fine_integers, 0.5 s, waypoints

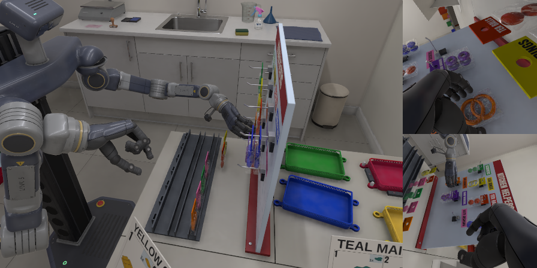R 497 -319 383, 60 0 -80, 30 93 23, 16, tips 15 25 125, 15 68 126, 7 44 74, -10 41 66, -21 39 60. L 740 142 166, 94 1 -35, 0 100 2, 62, tips 15 -7 125, 21 -84 125, 4 -84 125, -12 -84 122, -27 -84 109. Base. Camera 705 -726 788, -15 78 -60, 98 18 0
49686,-31895,38281,4794,24538,1589,1614,1500,2467,12493,1546,6803,12573,667,4359,7421,-986,4053,6613,-2132,3903,5984,74041,14192,16623,121,19265,234,6235,1473,-673,12467,2118,-8429,12517,361,-8387,12526,-1232,-8372,12207,-2704,-8404,10937,0,0,0

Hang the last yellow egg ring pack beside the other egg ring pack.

49697,-31867,38285,4796,24538,1595,1570,1498,2430,12494,1528,6806,12575,664,4361,7432,-989,4052,6615,-2111,3912,5854,71317,14240,16660,118,19261,233,6369,1479,-691,12466,2116,-8591,12516,363,-8551,12526,-1230,-8691,12204,-2695,-8821,10923,-34,36,0
